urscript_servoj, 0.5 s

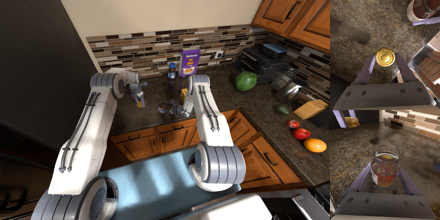R joints 15 82 91 122 61 6, 836 -146 34, 69 59 -42, 65 -76 0, 69. L joints -16 69 57 0 52 144, 845 24 111, 4 -2 -100, -78 -62 -2, 58. Torso joints 926. Camera 234 -19 748, 61 -16 -78, -25 -97 0
servoj([0.2614, 1.4352, 1.5835, 2.1238, 1.0671, 0.1134]) # right
rq_move(34) # right
servoj([-0.2752, 1.2090, 0.9871, 0.0069, 0.9011, 2.5145]) # left
rq_move(70) # left
set_torso([0.926])

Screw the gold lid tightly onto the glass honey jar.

servoj([0.2387, 1.4207, 1.6985, 2.1858, 1.1209, 0.0191]) # right
rq_move(66) # right
servoj([-0.4871, 1.1435, 1.0314, 0.0015, 0.8613, 2.5599]) # left
rq_move(102) # left
